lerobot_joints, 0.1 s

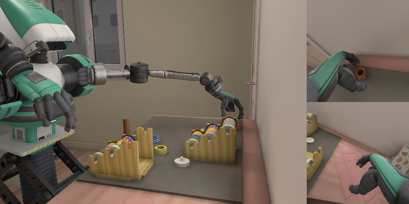R joints 104 95 -68 132 -90 77 -133, 410 -297 1090, 1 17 -98, 100 -7 0, 65, tips 15 7 124, 23 87 125, 6 87 125, -10 40 66, -22 39 59. L joints 97 51 -98 45 86 -44 44, 707 501 920, 19 -24 -95, -77 -64 1, 64, tips 15 -7 125, 24 -86 125, 6 -86 125, -10 -41 66, -21 -39 60. Torso joints 227. Base. Camera 878 -763 1260, -41 89 -20, 91 41 -4
{"right_j1.pos": 103.7, "right_j2.pos": 94.9, "right_j3.pos": -67.7, "right_j4.pos": 132.0, "right_j5.pos": -90.4, "right_j6.pos": 77.3, "right_j7.pos": -133.4, "right_grip.pos": 68, "right_thumb_x.pos": 15.0, "right_thumb_y.pos": 6.7, "right_thumb_z.pos": 124.0, "right_index_x.pos": 23.3, "right_index_y.pos": 86.5, "right_index_z.pos": 125.2, "right_middle_x.pos": 6.4, "right_middle_y.pos": 86.7, "right_middle_z.pos": 124.9, "right_ring_x.pos": -9.8, "right_ring_y.pos": 40.1, "right_ring_z.pos": 65.8, "right_little_x.pos": -21.6, "right_little_y.pos": 39.4, "right_little_z.pos": 59.2, "left_j1.pos": 97.3, "left_j2.pos": 50.8, "left_j3.pos": -97.6, "left_j4.pos": 44.8, "left_j5.pos": 85.7, "left_j6.pos": -44.4, "left_j7.pos": 44.1, "left_grip.pos": 67, "left_thumb_x.pos": 15.0, "left_thumb_y.pos": -7.3, "left_thumb_z.pos": 124.6, "left_index_x.pos": 24.0, "left_index_y.pos": -86.0, "left_index_z.pos": 125.4, "left_middle_x.pos": 5.9, "left_middle_y.pos": -86.5, "left_middle_z.pos": 125.2, "left_ring_x.pos": -9.7, "left_ring_y.pos": -40.5, "left_ring_z.pos": 65.8, "left_little_x.pos": -21.4, "left_little_y.pos": -39.3, "left_little_z.pos": 59.8, "t1.pos": 226.9, "forward.pos": 0.0, "left.pos": 0.0, "turn_left.pos": 0.0}

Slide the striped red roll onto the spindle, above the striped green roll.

{"right_j1.pos": 103.8, "right_j2.pos": 95.0, "right_j3.pos": -67.7, "right_j4.pos": 132.0, "right_j5.pos": -90.3, "right_j6.pos": 77.3, "right_j7.pos": -133.4, "right_grip.pos": 67, "right_thumb_x.pos": 15.2, "right_thumb_y.pos": 6.5, "right_thumb_z.pos": 124.1, "right_index_x.pos": 23.2, "right_index_y.pos": 86.6, "right_index_z.pos": 125.1, "right_middle_x.pos": 6.5, "right_middle_y.pos": 86.5, "right_middle_z.pos": 124.9, "right_ring_x.pos": -9.8, "right_ring_y.pos": 40.0, "right_ring_z.pos": 65.4, "right_little_x.pos": -20.8, "right_little_y.pos": 39.5, "right_little_z.pos": 59.4, "left_j1.pos": 95.1, "left_j2.pos": 46.1, "left_j3.pos": -97.0, "left_j4.pos": 36.4, "left_j5.pos": 86.1, "left_j6.pos": -43.1, "left_j7.pos": 44.0, "left_grip.pos": 67, "left_thumb_x.pos": 14.8, "left_thumb_y.pos": -6.6, "left_thumb_z.pos": 124.5, "left_index_x.pos": 24.0, "left_index_y.pos": -86.6, "left_index_z.pos": 125.3, "left_middle_x.pos": 5.9, "left_middle_y.pos": -87.3, "left_middle_z.pos": 125.3, "left_ring_x.pos": -9.7, "left_ring_y.pos": -40.6, "left_ring_z.pos": 66.0, "left_little_x.pos": -21.3, "left_little_y.pos": -39.4, "left_little_z.pos": 59.6, "t1.pos": 226.9, "forward.pos": 0.0, "left.pos": 0.0, "turn_left.pos": 0.0}
